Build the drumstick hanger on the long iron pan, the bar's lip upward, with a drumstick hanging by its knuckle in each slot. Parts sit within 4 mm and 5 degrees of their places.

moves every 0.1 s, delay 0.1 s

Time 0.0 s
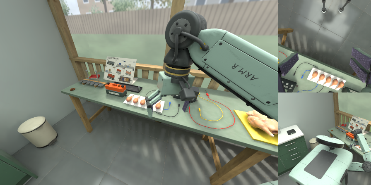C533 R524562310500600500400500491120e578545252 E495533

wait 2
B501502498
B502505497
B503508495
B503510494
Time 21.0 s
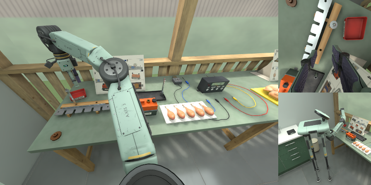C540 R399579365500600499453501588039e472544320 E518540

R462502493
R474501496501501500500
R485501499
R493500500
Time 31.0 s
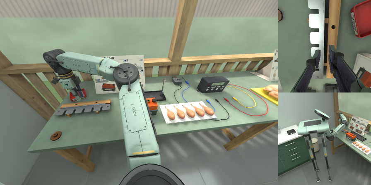C540 R403602358500600500484500599021e487550327 E518540

hold
hold
R501511499500501500500
R502523498
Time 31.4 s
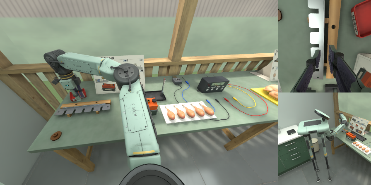C540 R403602358500600500484500599021e487550327 E518540

R503532499500501500500e507509504
R502534499
R501527499
R501519499
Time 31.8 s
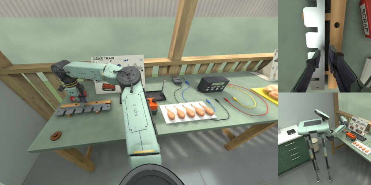C540 R404616357500600500486500599021e490554329 E518540

R501509500
R500503500
hold
R500500500500500500479
hold
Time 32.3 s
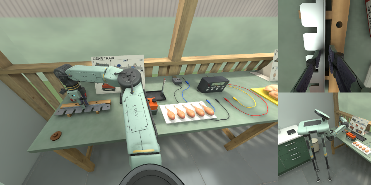C540 R404619357500600500486500599021e490556330 E518540

hold
hold
hold
hold
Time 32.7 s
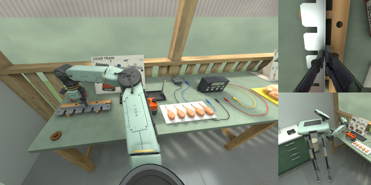C540 R404619357500600500486500599004e490556330 E518540

hold
hold
R500493500
R500481500
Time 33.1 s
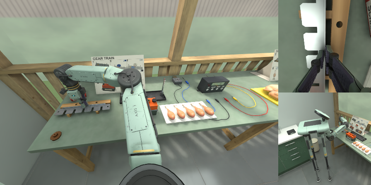C540 R404619357500600500486500599004e490556330 E518540

R500464500
R499450499
R499442499
R500442499
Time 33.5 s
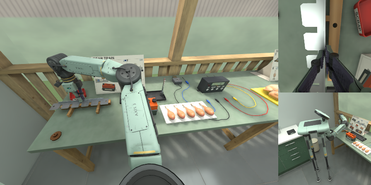C540 R404599357500600500486500599004e489548327 E518540

R504445501
R510450504
R520459507
R532471511500501500500
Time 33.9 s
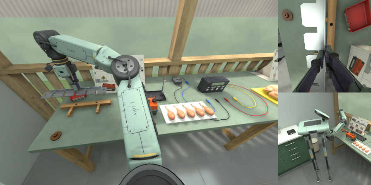C540 R407580358500600500486500599004e487541323 E518540

R542483516
R549492518
R552498519499501500500
R553499519
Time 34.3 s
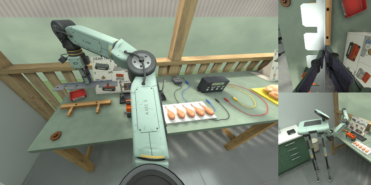C540 R429574366500600501487499599004e505537323 E518540

R552498518
R552498518500501499500
R552498518
R553499519
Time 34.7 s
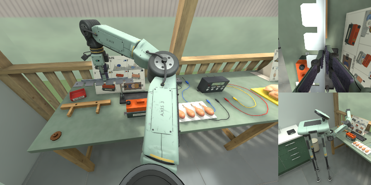C540 R452574374500600501487499599004e521538321 E518540

R553498519499501500500
R551498518
R552498518
R552498519500501500500
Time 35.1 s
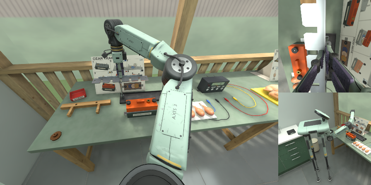C540 R472574382500600500488500599004e531539319 E518540

R552498519
R552498518500501499500
R546499516500501499500
R537500513
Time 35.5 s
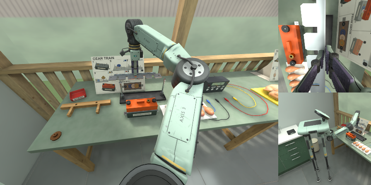C540 R495574390500600500489500599004e539541317 E518540

R526504509
R514509505
R506509502e504501498
hold
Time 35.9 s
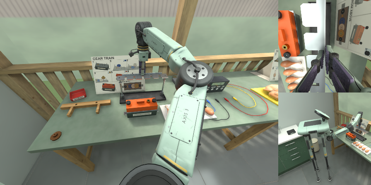C540 R505578393500600500489500599004e543543316 E518540

R500498499
hold
hold
R500503500498500500500
R499508500497500499500
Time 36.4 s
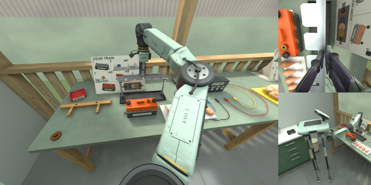C540 R505579393500600500489500599004e544543315 E518540

R499510500
R500509500
R501508499
R500507499
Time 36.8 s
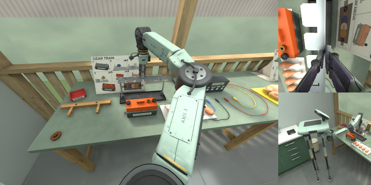C540 R505584393501600498489502599004e544546317 E518540

R500503500
R500499500499500500500
hold
hold
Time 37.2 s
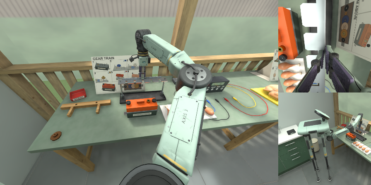C540 R505585394501600497489503599004e544546317 E518540

R500501499500500500511
hold
hold
hold
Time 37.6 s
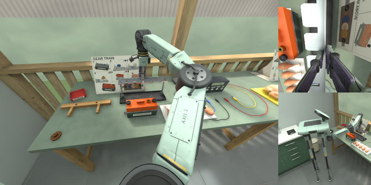C540 R505585393501600497489503599010e544546317 E518540

R500499500
R500489500
R502477499500501500500
R507472497501503500500
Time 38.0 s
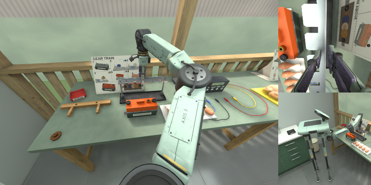C540 R505583393501600497489503599017e543545317 E518540

R515475495501505499500
R529484490500509499500
R540492485500513499500
R547497483500516499500
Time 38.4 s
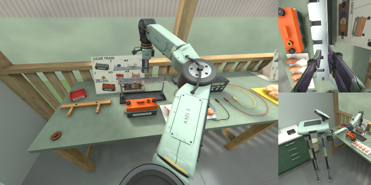C540 R512573391502600498498502600017e545541313 E518540

R550499481500518498500
R551500481500518498500
R552500481500519498536
R552500481500519498500
